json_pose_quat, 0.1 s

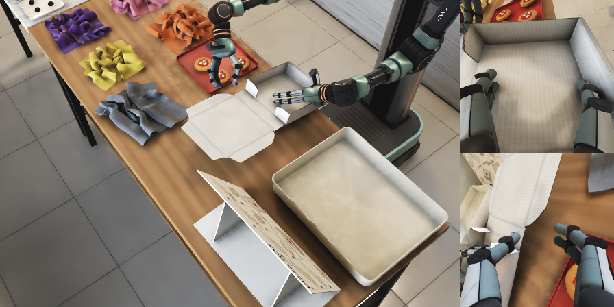R 717 -138 877, 41 68 -61, 48 -73 -49, 54, tips 0 -36 145, 12 35 146, -12 35 146. L 545 16 834, 18 -78 -60, -95 3 -32, 126, tips 0 75 145, 12 -72 147, -12 -72 147. Base. Camera 1364 824 2133, -32 -47 -82, -81 59 -3
{"right": {"position": [0.717, -0.138, 0.877], "rotation": [0.331, -0.882, -0.162, -0.293], "gripper": 0.054, "thumb": [0.000, -0.036, 0.145], "index": [0.012, 0.035, 0.146], "middle": [-0.012, 0.035, 0.146]}, "left": {"position": [0.545, 0.016, 0.834], "rotation": [0.202, 0.572, -0.688, 0.398], "gripper": 0.126, "thumb": [0.000, 0.075, 0.145], "index": [0.012, -0.072, 0.147], "middle": [-0.012, -0.072, 0.147]}, "base": [0.000, 0.000, 0.000]}

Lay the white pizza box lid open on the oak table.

{"right": {"position": [0.749, -0.119, 0.869], "rotation": [0.323, -0.894, -0.081, -0.300], "gripper": 0.058, "thumb": [0.000, -0.038, 0.145], "index": [0.012, 0.037, 0.146], "middle": [-0.012, 0.038, 0.146]}, "left": {"position": [0.546, 0.017, 0.826], "rotation": [0.192, 0.568, -0.691, 0.403], "gripper": 0.116, "thumb": [0.000, 0.070, 0.146], "middle": [-0.012, -0.073, 0.146]}}
